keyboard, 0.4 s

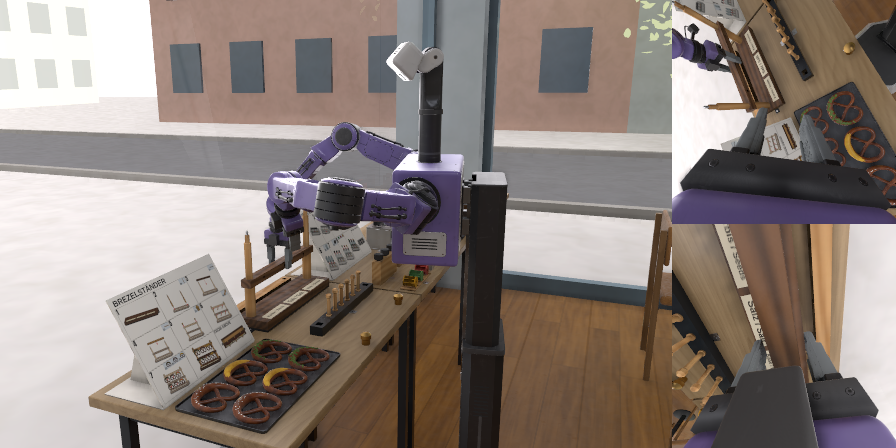R -204 641 1997, 0 100 0, -91 0 41, 56. L -128 438 1586, 0 81 59, 37 55 -75, 46. Base. Camera 792, 0 24 97, 100 1 0

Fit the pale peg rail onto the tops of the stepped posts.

R> d1 r48 w1
